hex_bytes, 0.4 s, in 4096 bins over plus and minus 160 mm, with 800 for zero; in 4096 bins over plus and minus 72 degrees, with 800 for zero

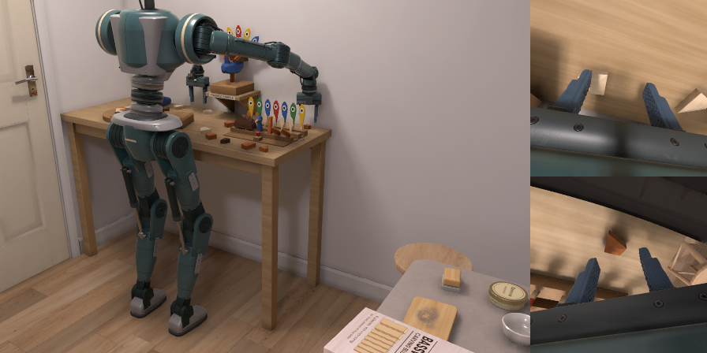R 196 596 2275, 0 100 0, 100 0 -6, 53. L -335 573 2564, 0 100 -2, -88 1 48, 68. Base. Camera 643, 0 36 93, 100 0 0

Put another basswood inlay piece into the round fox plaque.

8008008008008008008556EE666920800800800613800800800
